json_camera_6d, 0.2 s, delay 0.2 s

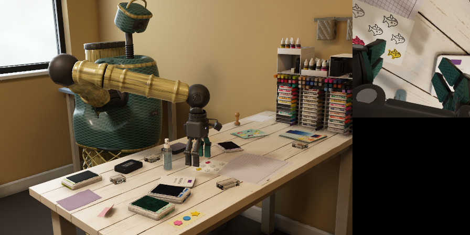R 80 150 1406, 3 97 25, -45 23 -86, 91. Base. Camera 542, -3 -97 -24
{"arm": {"position": [0.080, 0.150, 1.406], "rotation": [0.892, 0.089, -0.443, -0.452, 0.231, -0.862], "gripper": 0.091}, "base": [0.000, 0.000, 0.000]}

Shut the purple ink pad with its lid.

{"arm": {"position": [0.033, 0.169, 1.333], "rotation": [0.971, 0.038, -0.235, -0.237, 0.240, -0.941], "gripper": 0.091}, "base": [0.000, 0.000, 0.000]}
